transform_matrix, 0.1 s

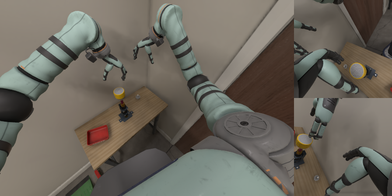R 518 -233 1174, 0 0 -100, 78 63 0, 81, tips 13 -10 103, 18 89 104, 3 90 105. L 480 -64 1139, 0 31 -95, -1 95 31, 72, tips 13 3 105, 18 -82 105, 3 -82 105. Base. Camera 91 -36 1447, 55 -29 -78, -44 -90 2
right matrix: -0.628 0.778 0.000 0.518 0.778 0.628 -0.004 -0.233 -0.003 -0.003 -1.000 1.174; gripper: 0.081; thumb: 0.013 -0.010 0.103; index: 0.018 0.089 0.104; middle: 0.003 0.090 0.105
left matrix: -1.000 -0.010 -0.002 0.480 -0.010 0.952 0.307 -0.064 -0.002 0.307 -0.952 1.139; gripper: 0.072; thumb: 0.013 0.003 0.105; index: 0.018 -0.082 0.105; middle: 0.003 -0.082 0.105
base: 0.000 0.000 0.000

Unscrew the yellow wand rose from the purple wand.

right matrix: -0.628 0.778 -0.002 0.519 0.778 0.628 -0.003 -0.233 -0.002 -0.003 -1.000 1.173
left matrix: -0.996 0.081 0.027 0.480 0.086 0.948 0.306 -0.064 -0.001 0.307 -0.952 1.133; gripper: 0.069; thumb: 0.013 0.001 0.105; index: 0.018 -0.080 0.105; middle: 0.003 -0.080 0.105
